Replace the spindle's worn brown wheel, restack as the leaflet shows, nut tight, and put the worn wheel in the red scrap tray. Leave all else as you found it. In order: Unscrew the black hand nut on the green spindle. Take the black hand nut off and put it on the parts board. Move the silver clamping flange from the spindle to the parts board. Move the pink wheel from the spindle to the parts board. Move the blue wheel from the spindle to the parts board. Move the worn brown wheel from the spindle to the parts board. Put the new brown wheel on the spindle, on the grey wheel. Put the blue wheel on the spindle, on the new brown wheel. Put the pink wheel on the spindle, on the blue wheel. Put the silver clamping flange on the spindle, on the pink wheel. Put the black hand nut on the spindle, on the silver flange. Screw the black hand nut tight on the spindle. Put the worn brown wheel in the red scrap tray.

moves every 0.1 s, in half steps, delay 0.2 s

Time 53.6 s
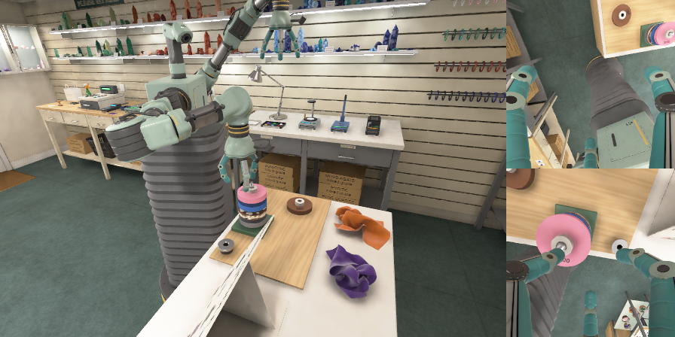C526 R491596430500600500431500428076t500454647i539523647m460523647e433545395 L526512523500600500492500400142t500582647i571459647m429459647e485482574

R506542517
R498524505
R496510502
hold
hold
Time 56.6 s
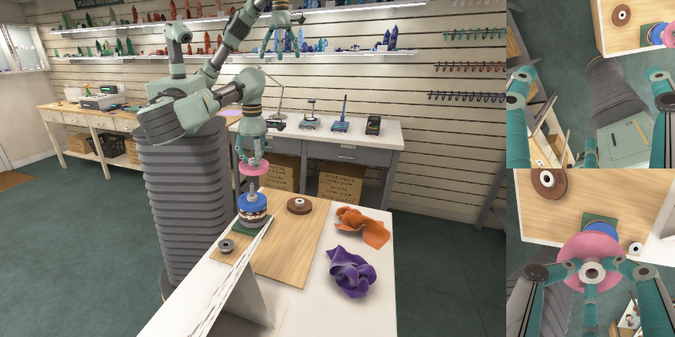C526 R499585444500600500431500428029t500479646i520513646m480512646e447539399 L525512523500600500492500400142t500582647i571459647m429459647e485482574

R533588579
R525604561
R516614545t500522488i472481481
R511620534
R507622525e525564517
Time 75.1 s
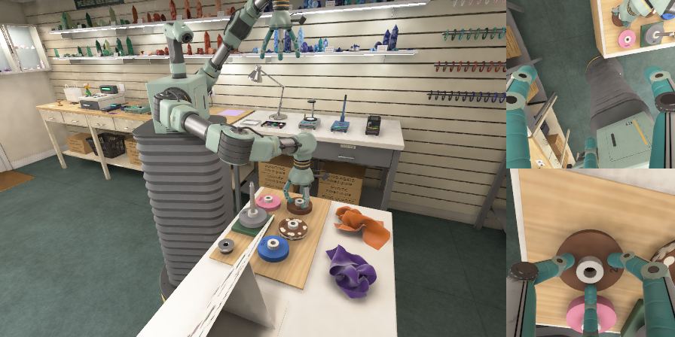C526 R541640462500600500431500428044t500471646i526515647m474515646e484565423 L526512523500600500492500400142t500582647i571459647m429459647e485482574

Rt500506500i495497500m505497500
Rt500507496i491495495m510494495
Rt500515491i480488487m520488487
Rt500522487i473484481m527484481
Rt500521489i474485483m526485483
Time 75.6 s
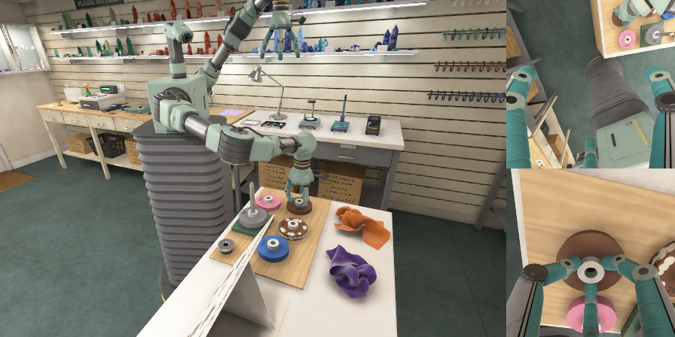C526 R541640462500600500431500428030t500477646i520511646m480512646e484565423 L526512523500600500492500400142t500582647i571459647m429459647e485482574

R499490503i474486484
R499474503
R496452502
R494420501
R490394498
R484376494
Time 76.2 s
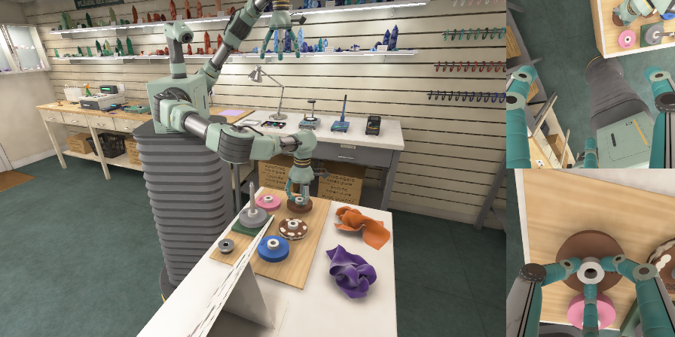C526 R541636462500600500431500428029t500478646i520511645m480511646e484561421 L526512523500600500492500400142t500582647i571459647m429459647e485482574

R474372490
R461376482
R447382475
R432392467
R420406459
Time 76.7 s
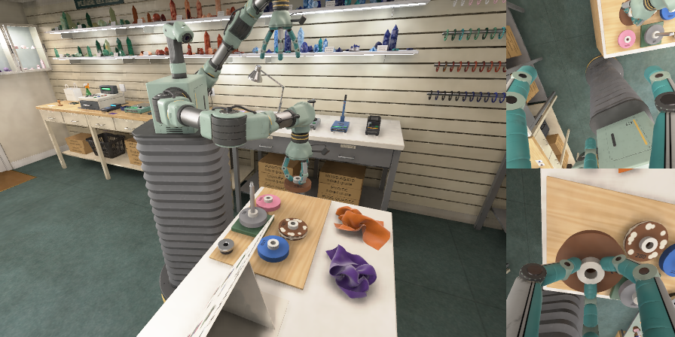C526 R537612460500600500431500428029t500478646i520511645m480511646e480549417 L526512523500600500492500400142t500582647i571459647m429459647e485482574

R407424454
R398440449
R392458445
R389472443
R395490446
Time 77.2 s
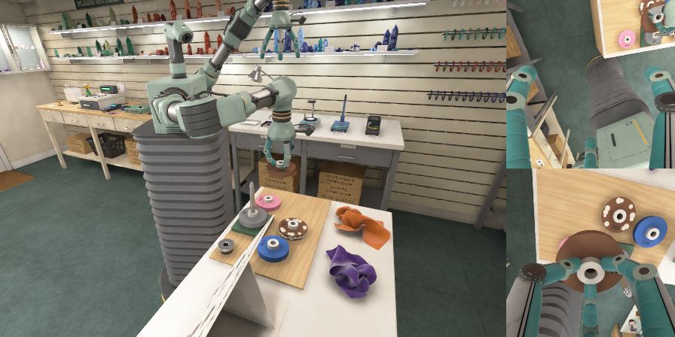C526 R519592450501600500431501428029t500478646i520511645m480511646e463539406 L526512523500600500492500400142t500582647i571459647m429459647e485482574

R407502454
R436516470
R462522484
R485518496
hold
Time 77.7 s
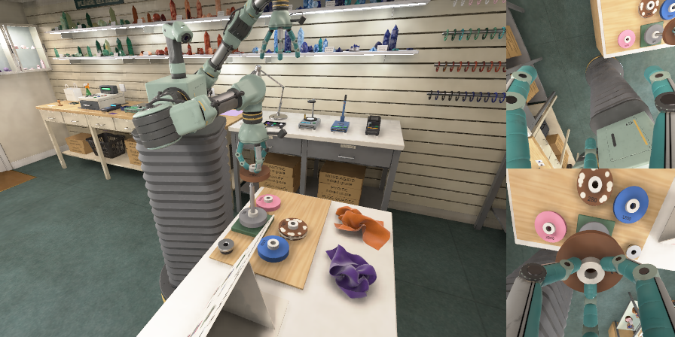C526 R496591437501600500431501428029t500478645i520511645m480511646e439543396 L525512523500600500492500400142t500582647i571459647m429459647e485482574

hold
hold
hold
R496502502
R496508502
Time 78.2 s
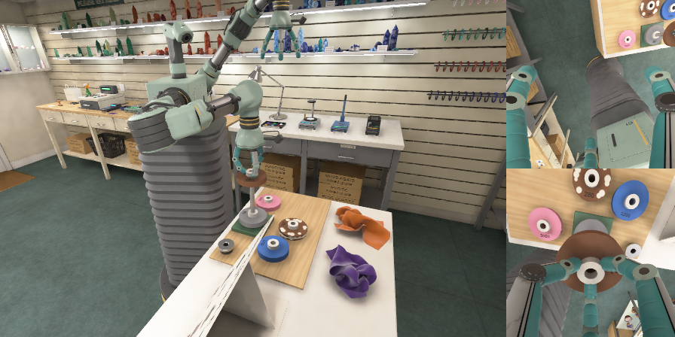C526 R495593437500600500431500428029t500478645i520511645m480511646e439543396 L526512523500600500492500400142t500582647i571459647m429459647e485482574

R499516503
R499522503
R497530503
R497540503
R497554503
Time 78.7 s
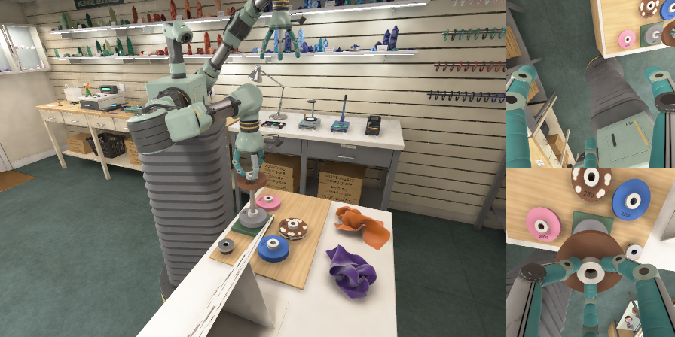C526 R495597437500600500431500428029t500478645i520511645m480511646e438544396 L526512523500600500492500400142t500582647i571459647m429459647e485482574

R497568503
R496580502
R496584502
R496574502
R499558503
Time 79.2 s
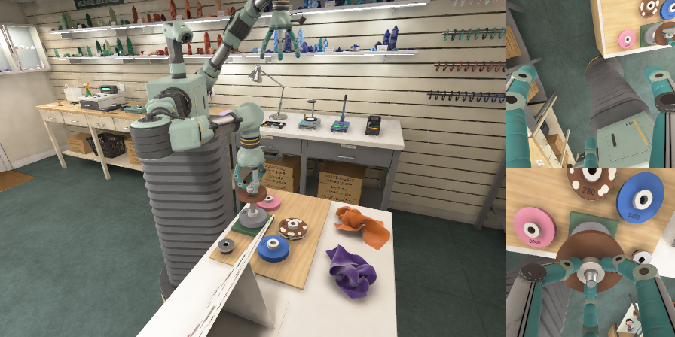C526 R495613437500600500431500428029t500478645i520511645m480511646e438550396 L526512523500600500492500400142t500582647i571459647m429459647e485482574

R499540503
R497526503
R497512503
hold
hold
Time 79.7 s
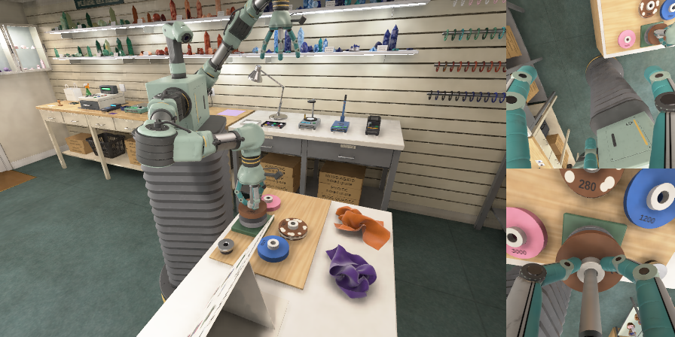C526 R495625437500600500431500428029t500478645i520511645m480511646e439553396 L526512523500600500492500400142t500582647i571459647m429459647e485482574

hold
Rt500510495i486492493m514492493
R499490503t500501500i499500500m501500500
R499472503t500499500i501501500m499501500
R497448503t500498500i502501500m498501500
R497416503t500497500i503501500m497501500
R496392502t500492500i507504500m493504500e496464502
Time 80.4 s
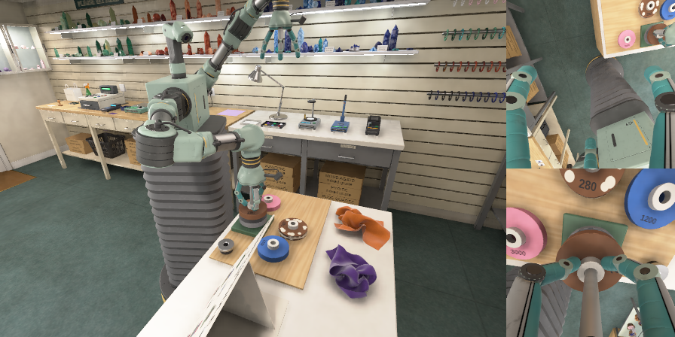C526 R495624437500600500431500428033t500476646i521512646m479512646e439553396 L526512523500600500492500400142t500582647i571459647m429459647e485482574

R501376497t500483501i514508501m486508501
R505378487t500482500i516509500m484510500
R521412453t500486500i512507500
R537456417t500493500
R549504395i503502500
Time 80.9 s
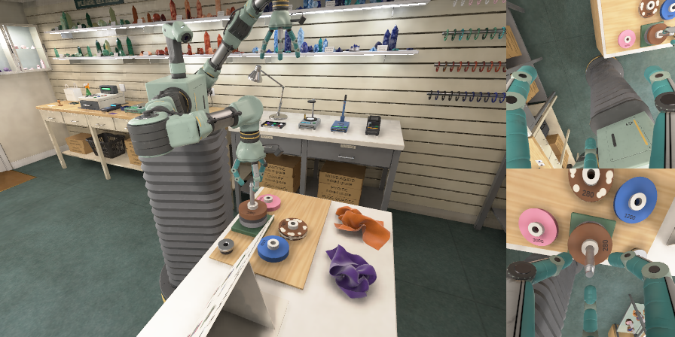C526 R496601436501600500431500428060t500461647i533519647m467518647e438546396 L525512523500600500492500400142t500582647i571459647m429459647e485482574

R548538393
R542570404
R535590421
R525608443
R518618461
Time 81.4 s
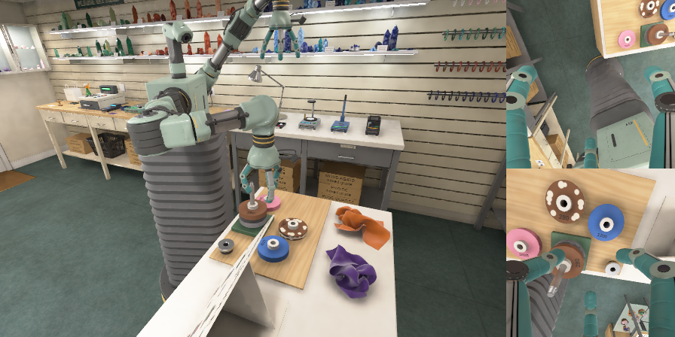C526 R507604413499600501431500428076t500454646i540523646m460523646e439547396 L526512523500600500492500400142t500582647i571459647m429459647e485482574

R510618478
R506610489
R500584496
R498558501
R496528502
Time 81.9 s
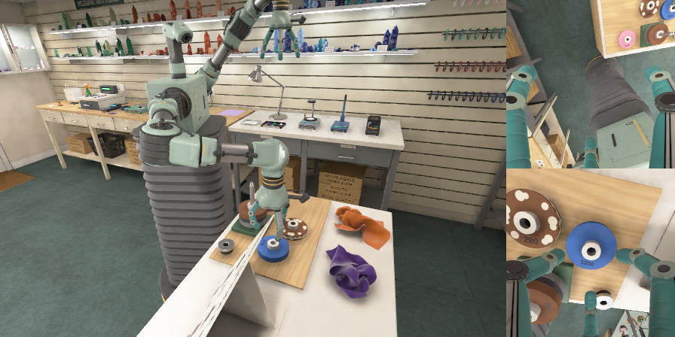C526 R510630405499600500431500428076t500454646i540523646m460523646e443554397 L526512523500600500492500400142t500582647i571459647m429459647e485482574

R497510503
hold
hold
hold
R499512503t500504500i496498500m504498500e512502503
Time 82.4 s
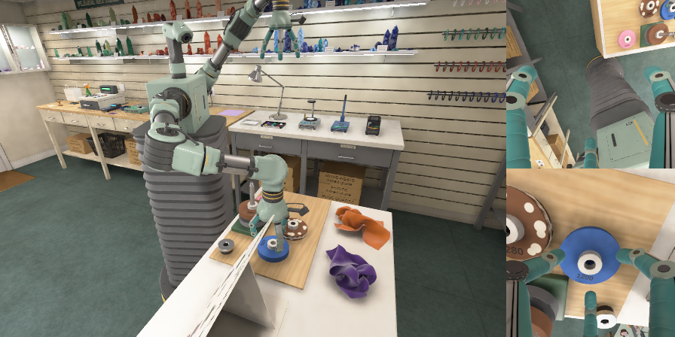C526 R510636405500600500431500428076t500454646i540523646m460523646e443556397 L525512523500600500492500400142t500582647i571459647m429459647e485482574

R501526502t500512500i490494500m510494500e518506505
R499524503t500512500i490494500e515506504
R499510503t500512500i490494500m510494500
Rt500512500i490494500m510494500
Rt500512500i490494500m510494500
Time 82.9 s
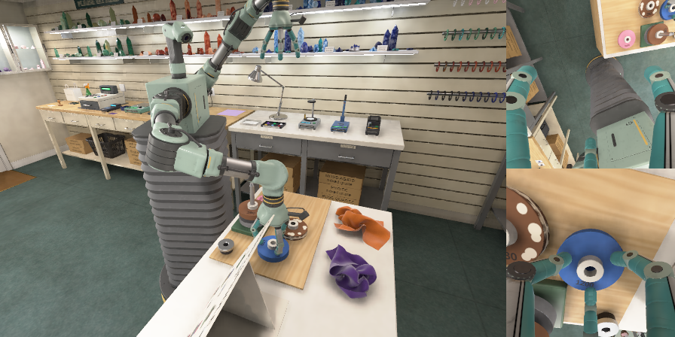C526 R511640405500600500431500428056t500465647i531518647m468518646e444556397 L526512523500600500492500400142t500582647i571459647m429459647e485482574

Rt500512500i490494500m510494500
Ri489494500m510494500
Rt500503498i496498498m503498498
Rt500510494i486492492m512493493
Rt500519490i477486485m522488486
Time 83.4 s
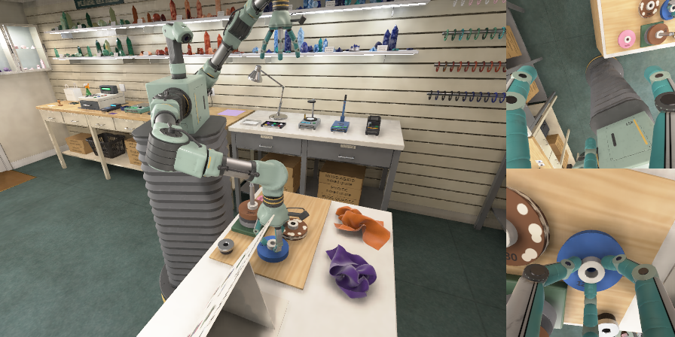C526 R511640405500600500431500428032t500477648i521512648m479512648e445556398 L526512523500600500492500400142t500582647i571459647m429459647e485482574

R499494503t500523488i472484482m527485483
R499476503i473484483
R497452503t500521489
R498420505
R495394509
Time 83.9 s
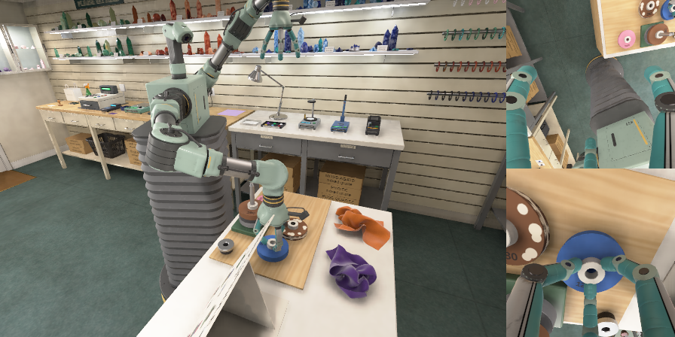C526 R511637404500600500431500428029t500479646i520512646m479511646e444555397 L526512523500600500492500400142t500582647i571459647m429459647e485482574

R493376514
R489372520
R484372529
R480376539
R473384556
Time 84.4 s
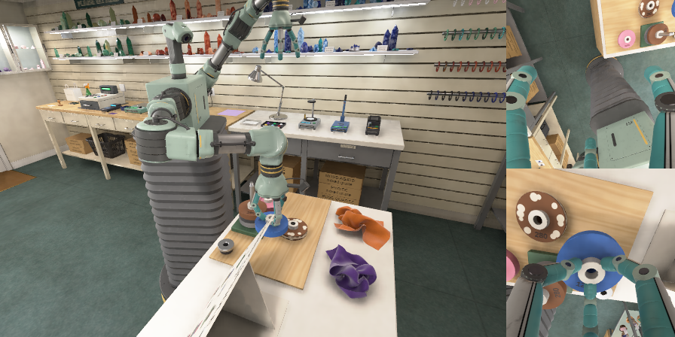C526 R510614407500600500431500428029t500479646i520512646m479511645e440550396 L526512523500600500492500400142t500582647i571459647m429459647e485482574

R466396570
R458416587
R452438598
R451468601
R453492591
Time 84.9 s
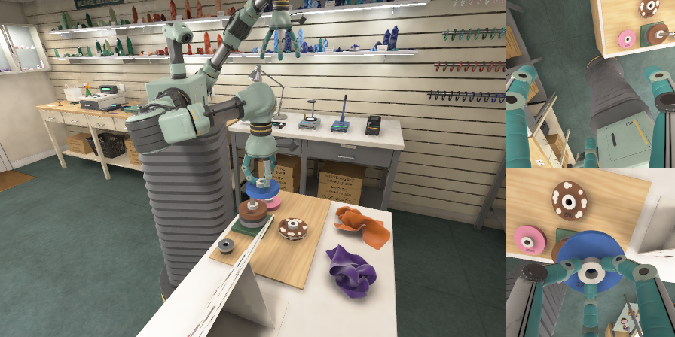C526 R503591421501600500431500428029t500479646i520512646m479511645e437544396 L526512523500600500492500400142t500582647i571459647m429459647e485482574

R466512566
R480522538e505498502
R492518517e502502499
Re505500502
Rm527487484
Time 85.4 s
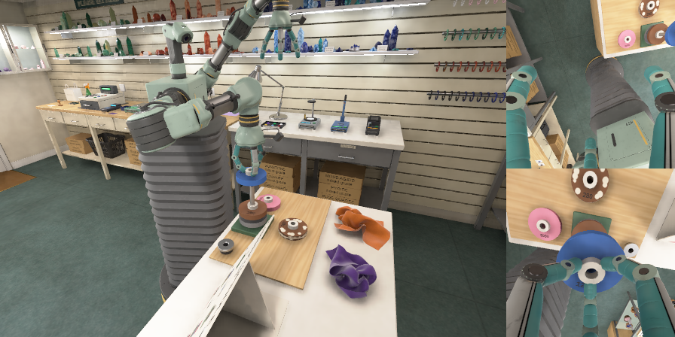C526 R495592436500600500431500428029t500479646i520512646m479511645e438543396 L526512523500600500492500400142t500582647i571459647m429459647e485482574

R497496503
hold
hold
hold
R500504504
R500510504t500520490i473483482
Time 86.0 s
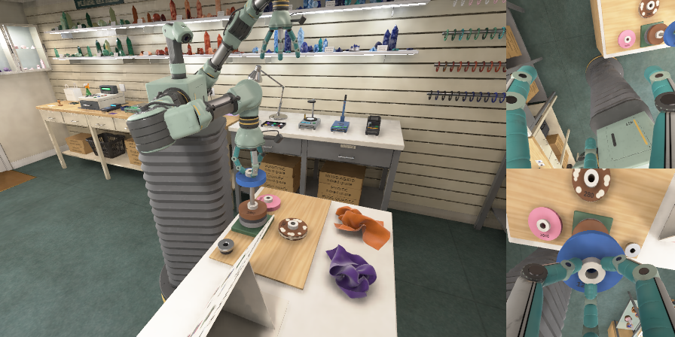C526 R495593437500600500431500428029t500479645i520512646m480512645e438543396 L526512523500600500492500400142t500582647i571459647m429459647e485482574

R500518504
R498522505
R497530503
R497538503
R496554502
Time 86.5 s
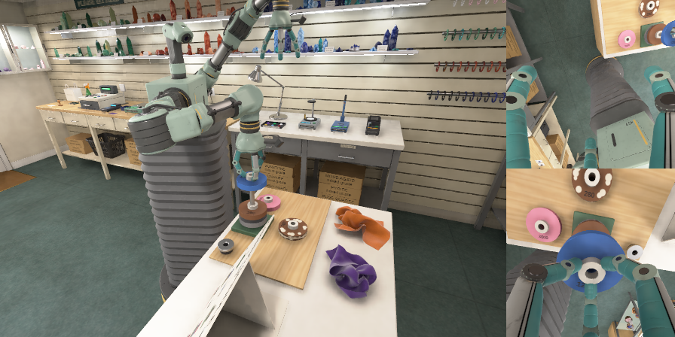C526 R495597437500600500431500428029t500479646i520511646m480512645e439544396 L526512523500600500492500400142t500582647i571459647m429459647e485482574

R497566503
R496568502
R497560503
R499544503
R497528503
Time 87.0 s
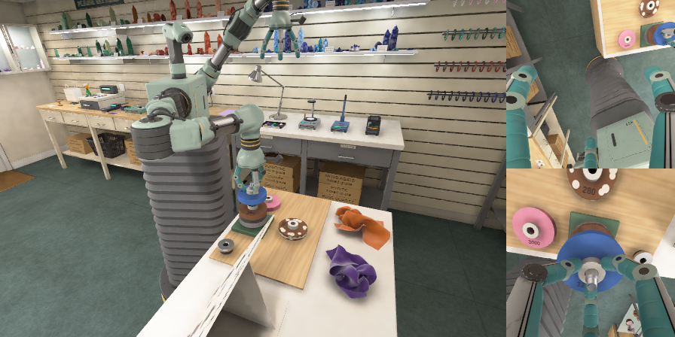C526 R495613437500600500431500428029t500479646i520511646m480512645e439549396 L526512523500600500492500400142t500582647i571459647m429459647e485482574

R497512503
hold
hold
Rt500515493i479487488m520489489
R498492501t500505498i492495497m507496497
R498474501t500499500i501500500m499500500
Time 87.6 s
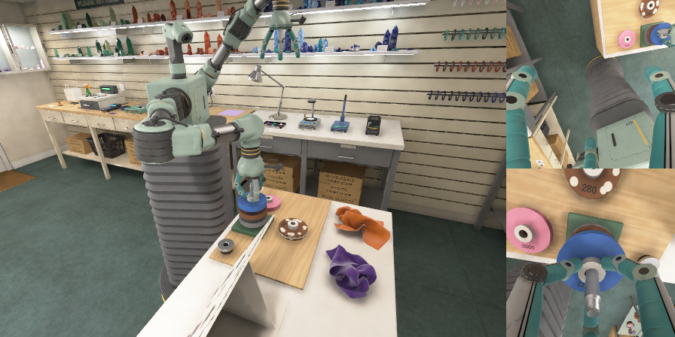C526 R495617437500600500431500428029t500479646i520511646m480512645e439551396 L526512523500600500492500400142t500582647i571459647m429459647e485482574

R498452501t500498500i502501500m498501500
R497422503t500497500i502502500m498502500
R499400507t500497500i503502500m497502500
R509396525t500487500i510506500m490506500e528460509
R519408546t500480501i517510500m483510501
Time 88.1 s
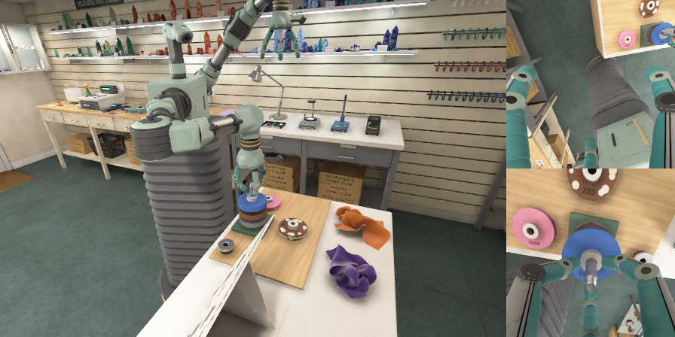C526 R495605437500600500431500428036t500475646i523513646m477513646e438547396 L526512523500600500492500400142t500582647i571459647m429459647e485482574

R534448577
R544490599t500489500
R548532606m496502500
R544558599
R535580583
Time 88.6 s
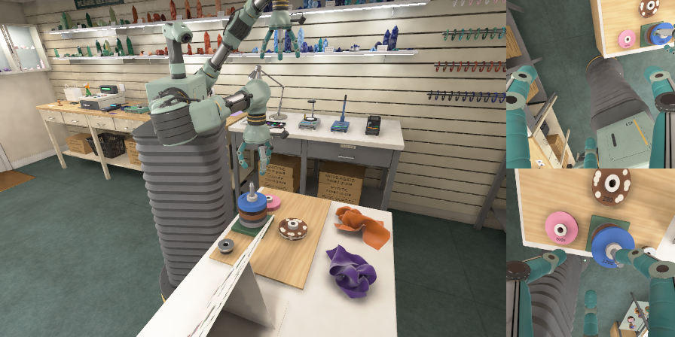C526 R503596453500600500431500428075t500455647i539523646m461523647e456541402 L526512524500600500492500400142t500582647i571459647m429459647e485482574

R525596565
R517610547
R511616534
R508610523
R504600514
